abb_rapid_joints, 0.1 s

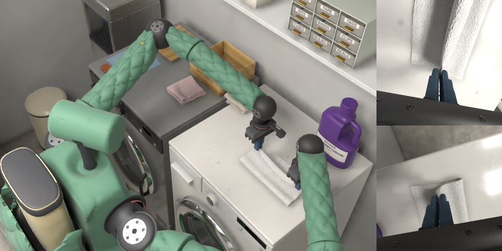R joints 112 69 -101 118 -79 95 -38, 647 -385 923, -1 0 -100, -100 5 1, 4. L joints 114 13 -103 101 111 -79 -9, 661 -162 923, 0 0 -100, -100 5 0, 4. Torso joints 459. Base. Camera -224 -897 2265, 41 54 -73, 78 -62 -2
T_ROB_R: MoveAbsJ [112.1,68.6,-100.9,118.2,-78.7,94.9,-38.1], vmax, fine, tool0;
T_ROB_R: g_MoveTo 3.7;
T_ROB_L: MoveAbsJ [113.9,12.8,-102.8,101.2,111.5,-79.1,-9.0], vmax, fine, tool0;
T_ROB_L: g_MoveTo 4.2;
Set_torso [459.5];
Set_base [0.0,0.0,0.0];

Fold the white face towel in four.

T_ROB_R: MoveAbsJ [110.3,67.5,-101.9,116.1,-80.6,92.8,-39.2], vmax, fine, tool0;
T_ROB_R: g_MoveTo 0.5;
T_ROB_L: MoveAbsJ [112.4,12.2,-104.0,99.1,109.9,-78.2,-10.6], vmax, fine, tool0;
T_ROB_L: g_MoveTo 2.8;
Set_base [0.1,0.0,0.0];
